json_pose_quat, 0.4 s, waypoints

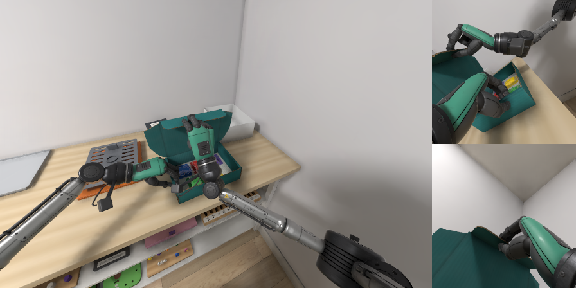R 572 39 246, 94 33 9, -8 -3 100, 0, tips 15 40 123, 24 52 126, 5 52 124, -10 43 56, -22 42 51. L 481 104 63, 17 -43 -89, -32 82 -46, 8, tips 15 -36 124, 24 -58 125, 6 -58 125, -10 -43 56, -22 -42 51. Base. Head -6 30. Camera 149 -10 480, 79 -9 -61, -10 -99 1
{"right": {"position": [0.572, 0.039, 0.246], "rotation": [0.427, 0.391, 0.549, 0.602], "gripper": 0.000, "thumb": [0.015, 0.040, 0.123], "index": [0.024, 0.052, 0.126], "middle": [0.005, 0.052, 0.124], "ring": [-0.010, 0.043, 0.056], "little": [-0.022, 0.042, 0.051]}, "left": {"position": [0.481, 0.104, 0.063], "rotation": [0.045, -0.180, 0.954, -0.235], "gripper": 0.008, "thumb": [0.015, -0.036, 0.124], "index": [0.024, -0.058, 0.125], "middle": [0.006, -0.058, 0.125], "ring": [-0.010, -0.043, 0.056], "little": [-0.022, -0.042, 0.051]}, "base": [0.000, 0.000, 0.000], "head": [-0.102, 0.523]}

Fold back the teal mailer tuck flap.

{"right": {"position": [0.574, 0.041, 0.240], "rotation": [0.425, 0.393, 0.553, 0.599], "thumb": [0.019, 0.072, 0.106], "index": [0.019, 0.033, 0.117], "middle": [0.005, 0.038, 0.116], "ring": [-0.010, 0.043, 0.055], "little": [-0.021, 0.042, 0.051]}, "left": {"rotation": [0.045, -0.179, 0.954, -0.236], "gripper": 0.000, "thumb": [0.016, -0.045, 0.121], "index": [0.023, -0.055, 0.124], "middle": [0.006, -0.052, 0.122]}, "head": [-0.101, 0.523]}
